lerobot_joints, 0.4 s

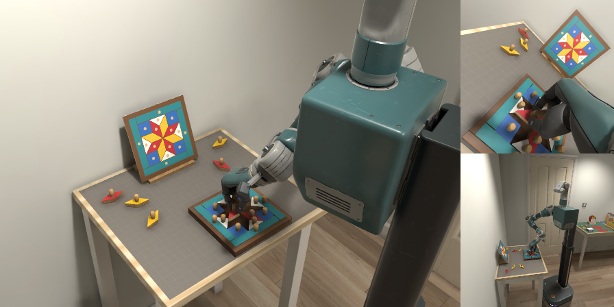R joints 53 44 -107 132 3 -88 104, 344 -70 70, 1 -1 -100, 100 -5 1, 2, tips 15 34 124, 16 58 126, 7 45 65, -10 42 58, -22 41 52. Torso joints 818. Camera -163 673 923, 46 -65 -61, -80 -60 3
{"j1.pos": 53.0, "j2.pos": 44.0, "j3.pos": -107.4, "j4.pos": 132.0, "j5.pos": 3.4, "j6.pos": -88.1, "j7.pos": 104.3, "grip.pos": 2, "thumb_x.pos": 15.0, "thumb_y.pos": 34.0, "thumb_z.pos": 124.4, "index_x.pos": 15.8, "index_y.pos": 57.9, "index_z.pos": 125.6, "middle_x.pos": 6.6, "middle_y.pos": 44.7, "middle_z.pos": 64.9, "ring_x.pos": -9.9, "ring_y.pos": 42.0, "ring_z.pos": 57.8, "little_x.pos": -21.8, "little_y.pos": 41.2, "little_z.pos": 51.8, "t1.pos": 818.1}

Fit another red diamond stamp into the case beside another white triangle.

{"j1.pos": 50.8, "j2.pos": 43.0, "j3.pos": -108.6, "j4.pos": 128.2, "j5.pos": 0.3, "j6.pos": -85.8, "j7.pos": 105.5, "grip.pos": 0, "thumb_x.pos": 15.3, "thumb_y.pos": 41.6, "thumb_z.pos": 122.3, "index_x.pos": 16.7, "index_y.pos": 50.4, "index_z.pos": 123.8, "middle_x.pos": 6.6, "middle_y.pos": 44.7, "middle_z.pos": 64.8, "ring_x.pos": -10.0, "ring_y.pos": 41.4, "ring_z.pos": 58.3, "little_x.pos": -21.3, "little_y.pos": 40.8, "little_z.pos": 52.0, "t1.pos": 818.6}
